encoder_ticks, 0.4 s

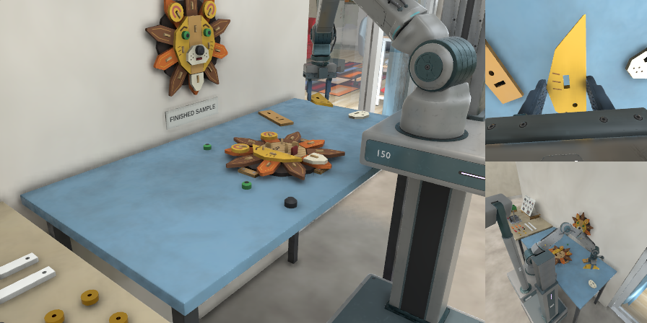R joints 103 52 -30 88 31 49 -11, -248 -491 903, 0 0 -100, -73 68 0, 56. Torso joints 570. Base. Camera 1110 276 1302, -71 -59 -39, -64 77 -1
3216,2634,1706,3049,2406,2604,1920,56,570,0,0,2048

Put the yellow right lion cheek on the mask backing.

3036,2579,1609,3235,2507,2545,2311,46,570,0,0,2048
